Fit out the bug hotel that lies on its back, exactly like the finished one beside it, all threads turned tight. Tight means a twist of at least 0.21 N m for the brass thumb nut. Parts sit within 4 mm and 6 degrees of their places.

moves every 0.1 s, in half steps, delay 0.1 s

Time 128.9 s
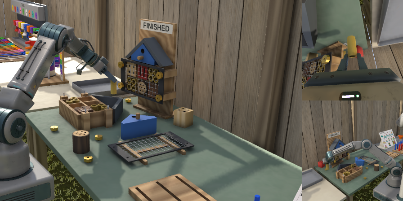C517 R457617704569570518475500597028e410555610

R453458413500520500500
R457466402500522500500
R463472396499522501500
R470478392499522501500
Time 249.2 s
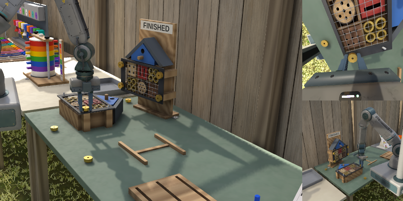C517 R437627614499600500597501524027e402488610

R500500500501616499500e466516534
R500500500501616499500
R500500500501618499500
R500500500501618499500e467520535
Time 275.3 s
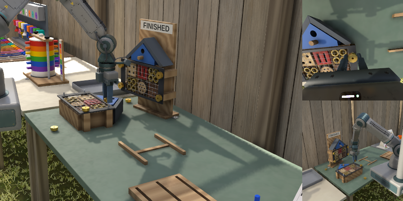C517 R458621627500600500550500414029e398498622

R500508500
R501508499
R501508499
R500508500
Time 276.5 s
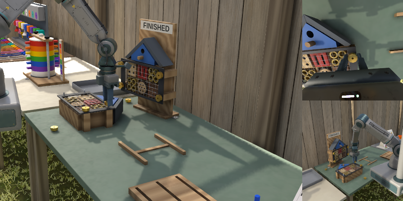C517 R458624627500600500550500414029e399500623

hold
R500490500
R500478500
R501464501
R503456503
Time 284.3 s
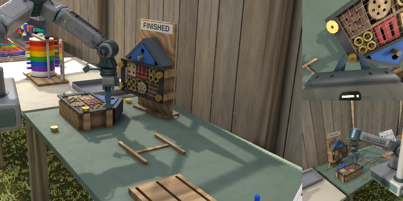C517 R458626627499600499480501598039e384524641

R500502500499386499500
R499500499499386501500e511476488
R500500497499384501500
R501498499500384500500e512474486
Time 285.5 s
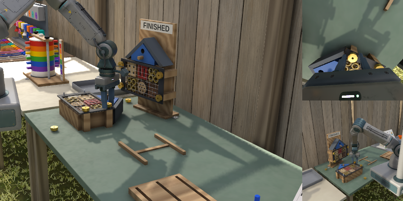C517 R458627627501600500462501407039e394508631

R500500497500384500500
R499500499497384500500
R500500500500384500500
R500500500500384500500e530480468
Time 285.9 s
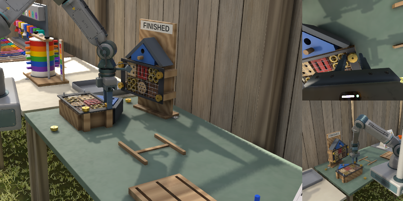C517 R458627627500600501546501411039e400502624

R501500499499386501500
R499500501499386501500
R500500500500384500500
R500500497500384500500e526486469
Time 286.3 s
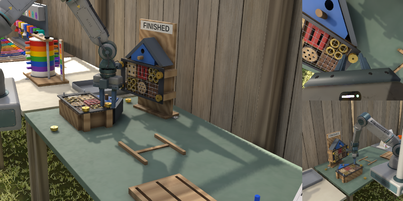C517 R458627627499600501597501477039e407498617

R499500499500386500500
R499500501500386500500
R501498499500384500500
R501500499500384500500e523494471
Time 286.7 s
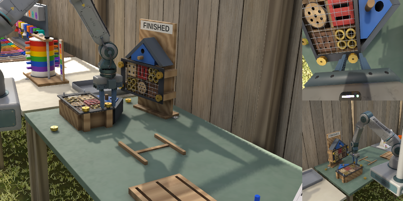C517 R458627627499600500581501558039e413495609

R500500500499386499500
R500500500499386499500
R499500499499394501500
R500500497499410501500
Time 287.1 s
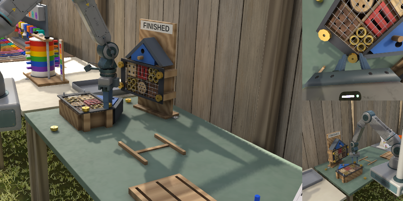C517 R458627627499600499509501600039e418494603

R500500500500442500500e523498474
hold
R500500500
R499500501500500500500
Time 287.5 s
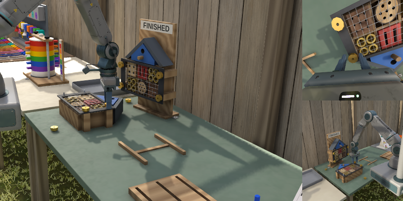C517 R458627627500600499475501597039e422493598

R499500501500500500481
hold
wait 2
R501500499500502500500
R501500499500528500490
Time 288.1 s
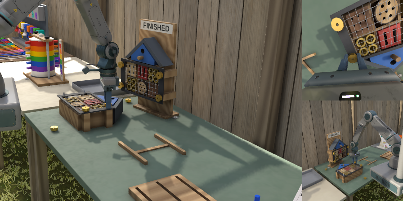C517 R458627627500600499475501597027e422493598

R500500500500564500500
R500500500500592500500
R501500499500608500500
R501500499501614499500e473504533
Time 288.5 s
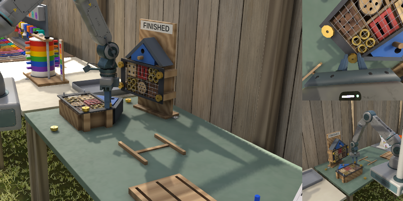C517 R458627627499600499515501599027e420494601

R501500499501614499500
R500500497500614500500
R500500497500614500500e470508535
R500500497501614499500
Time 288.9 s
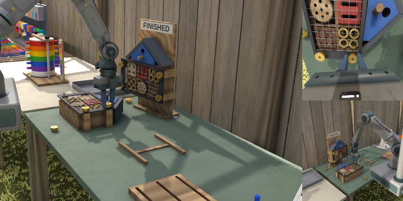C517 R458627627498600500584501554027e415495607

R500500497500614500500
R500500497500616500500
R499500499500616500500e466514536
R497498497500614500500
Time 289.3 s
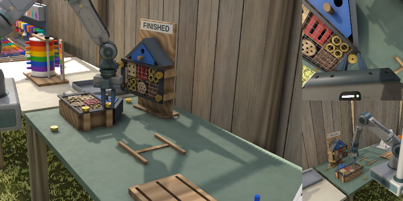C517 R458627627499600501596501472027e409497614

R497498497500614500500
R499498499500614500500e466520536
R499498499500614500500
R499498499501616499500
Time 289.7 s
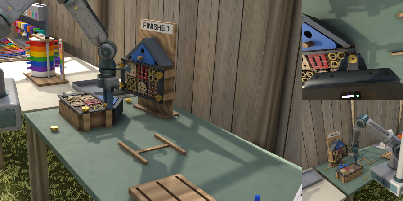C517 R458627627500600501542501409027e402501622

R499498501501616499500e467526532
R499498501501614499500
R499498501501614499500
R499498501501614499500e472528528
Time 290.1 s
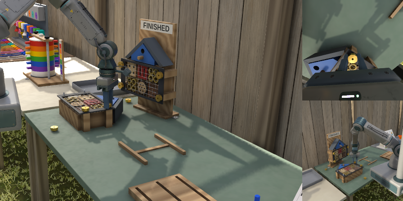C517 R458627627501600500459500409027e395507629

R499498501501614499500
R500498503501616499500
R500498503501616499500e475530523
R500498503500614497500
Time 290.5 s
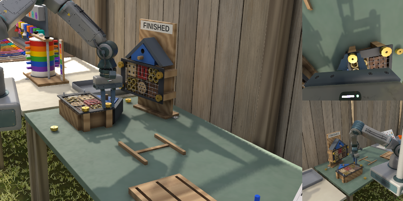C517 R458627626500600499404500471027e391513634

R500498503500614497500
R500498503500614497500e479526516
R500498503500616497500
R499498501500616497500e484528515
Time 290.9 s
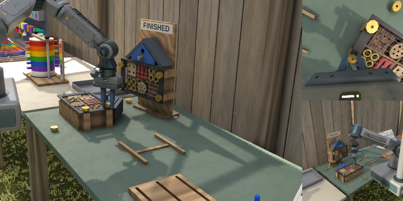C517 R458627627499600499415500552027e387519639

R499498501500614497500
R500498500500606497500
R500498500500592497500e488518508
R500498500500558497500
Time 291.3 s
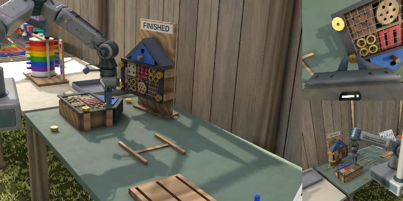C517 R458627627499600499481501598027e384524641

R500498500500524500500
hold
hold
R499498499500500500512
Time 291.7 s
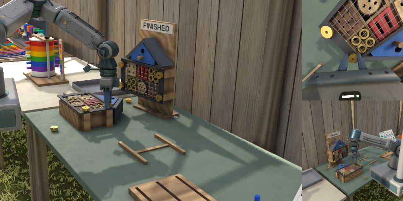C517 R458627627499600499508501600027e383526642

hold
R499498499500496500500
R501500499500470500500
R501500499500436500500e503492497
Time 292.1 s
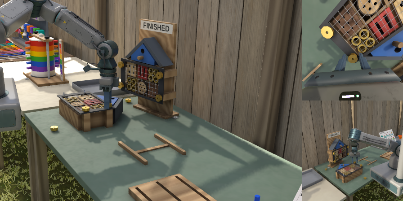C517 R458627627499600499507501600039e383525642

R501500499499408501500
R500502500497392500500
R500500500500384500500e509474489
R499498499500382500500
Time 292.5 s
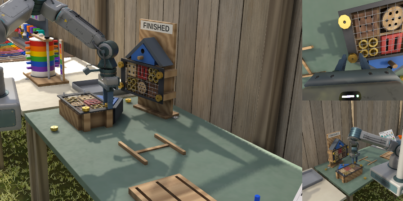C517 R458627627500600498448501585039e385522640

R500500500500384500500
R501500499499384501500e515474484
R501500499499382501500
R500500500500382500500e518472481
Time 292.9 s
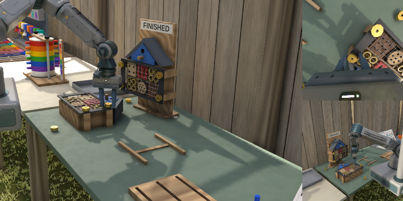C517 R458627627501600499401501516039e388516637

R500498500500384500500
R500500500500384500500
R500500500499384501500e524472476
R500500500497384500500
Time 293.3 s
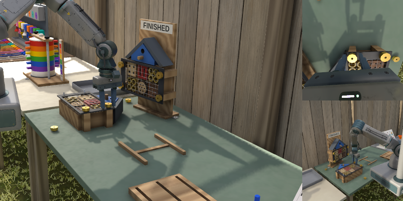C517 R458627627501600500424501435039e392509632

R500500500500382500500e525474474
R499500499500382500500
R500500497499384501500
R500500500499384501500
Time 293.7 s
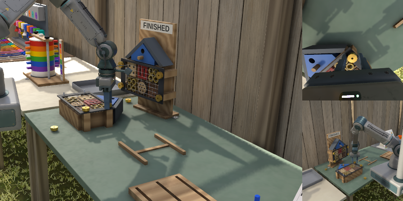C517 R458627627501600501501501400039e398504626

R500500500500384500500
R500498500500384500500e528480469
R499500499497384500500
R500500500497382500500
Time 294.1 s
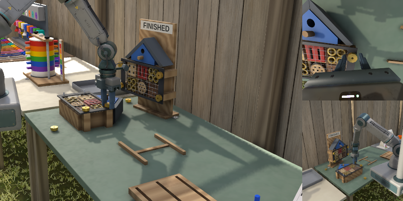C517 R458627627500600502577501436039e405499619

R500500500500382500500
R501500499501384501500e529488466
R499500499499384501500
R499500501500384500500
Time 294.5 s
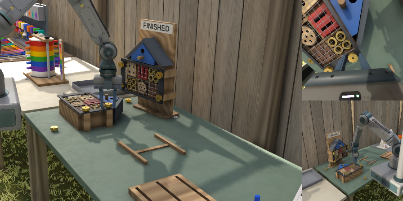C517 R458627627499600501598501517039e411496612

R500500500500384500500
R500500497500386500500
R500500500500394500500e520496474
R500500500500408500500
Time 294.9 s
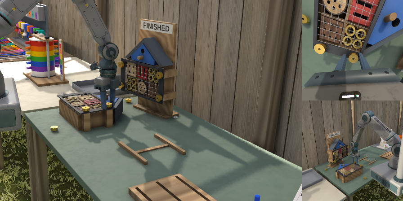C517 R458627627499600500551501586039e417494604

R500500500500440500500
R500500500500476500500
hold
hold
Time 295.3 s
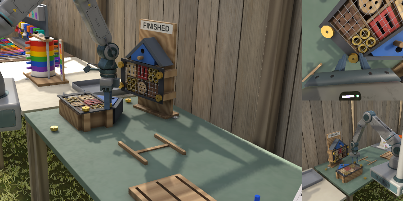C517 R458627627499600499507501600039e420494601

R500500500500502500481
hold
R500500497
hold
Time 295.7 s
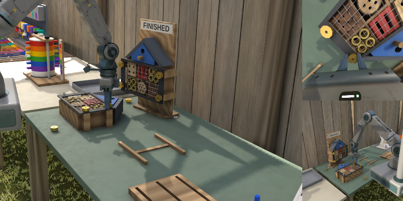C517 R458627627499600499507501600027e420494601

R500500497500502500500
R499500499500530500490
R499500499500564500500
R499500499500592500500
R499500499500610500500
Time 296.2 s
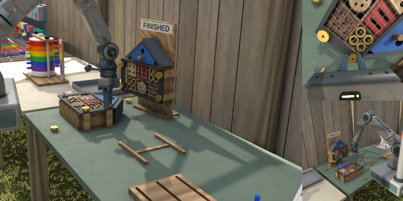C517 R458627627499600500529501596027e418494603

R499500499500618500500e471506537
R500498497500618500500
R500498497501618499500
R499498499501620499500e467512535
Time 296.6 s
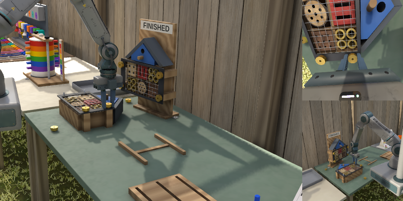C517 R458627627499600500590501543027e413495610

R499498499501620499500
R499498499500618500500
R499498499501618499500e467516538
R499498499501618499500
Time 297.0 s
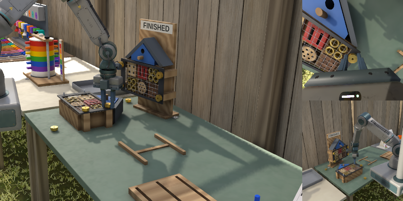C517 R458627627499600501591501459027e407498616

R500498500501618499500
R500498500500618500500e464524535
R500498500501618499500
R499498501501618499500e466528534
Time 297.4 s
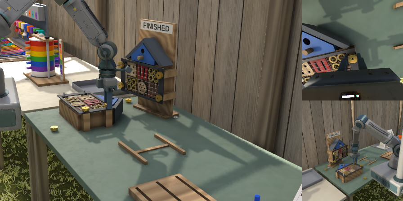C517 R458627627500600501527501404027e400502624

R499498501501618499500
R499498501501618499500
R499498501501616499500e470526527
R500498503501616499500
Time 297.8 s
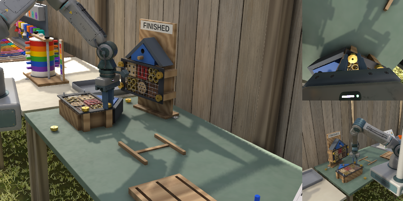C517 R458628627501600500443500418027e394508631

R500498503501618499500e473530524
R500498503503618497500
R500498503502616496500e478530520
R500498503500616497500
